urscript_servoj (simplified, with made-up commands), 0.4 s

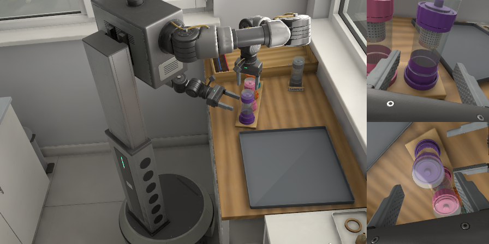R joints 94 42 -113 131 -72 -11 156, 384 -272 226, 0 0 -100, -34 94 0, 73. L joints 15 5 -75 82 4 -2 16, 359 -213 102, 37 -91 -17, -93 -38 -1, 76. Torso joints 911. Base. Camera -691 -1180 1305, 45 59 -68, 74 -67 -9
right: servoj([1.6369, 0.7414, -1.9702, 2.2931, -1.2645, -0.1949, 2.7313])
right: rq_move(87)
left: servoj([0.2650, 0.0791, -1.3130, 1.4233, 0.0656, -0.0435, 0.2818])
left: rq_move(78)
set_torso([0.911])
set_base([0.000, 0.000, 0.0000])

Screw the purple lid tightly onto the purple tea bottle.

right: servoj([1.7539, 0.7385, -2.0090, 2.3361, -1.2474, -0.1132, 2.7687])
left: servoj([0.2390, 0.1524, -1.3122, 1.5046, 0.0690, -0.0440, 0.2758])
set_torso([0.910])
set_base([0.000, 0.000, -0.0004])
